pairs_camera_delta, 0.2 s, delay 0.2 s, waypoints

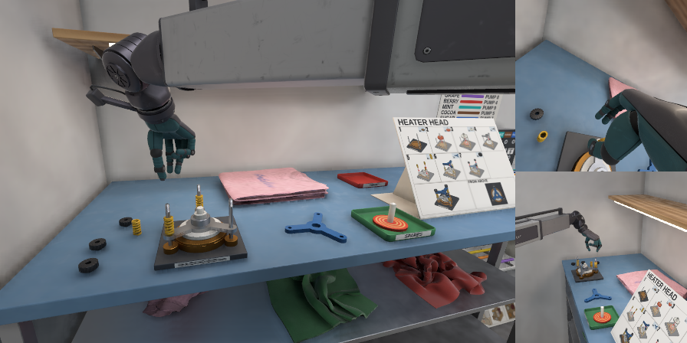R -196 -2 530, -4 96 26, 12 -25 96, 35, tips 15 22 122, 24 72 123, 6 73 123, -9 31 78, -18 32 70. Base. Camera 291, 2 -96 -26

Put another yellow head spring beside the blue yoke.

position x=+60 y=+8 z=+13 rotation rx=+0.3 ry=+0.5 rz=-1.4 grip=-1 thumb thumb_x=+0 thumb_y=+1 thumb_z=+0 index index_x=+0 index_y=+0 index_z=+0 middle middle_x=+0 middle_y=+0 middle_z=+0 ring ring_x=+0 ring_y=+0 ring_z=+0 little little_x=+0 little_y=+0 little_z=+1 | base forward=+0 left=+0 turn_left=+0.0
